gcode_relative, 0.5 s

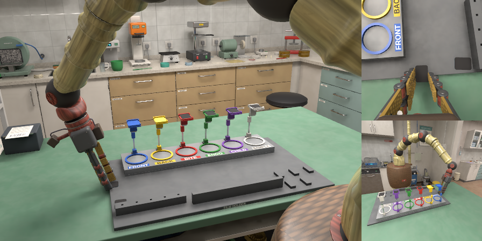R 685 238 30, -7 -27 -96, -97 23 0, 30. Base. Camera -114 394 483, 84 -42 -34, -46 -89 -3

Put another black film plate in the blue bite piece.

G91 G1 X4.5 Y-7.0 Z64.7 A0.5 B-0.2 C5.7 S26.3
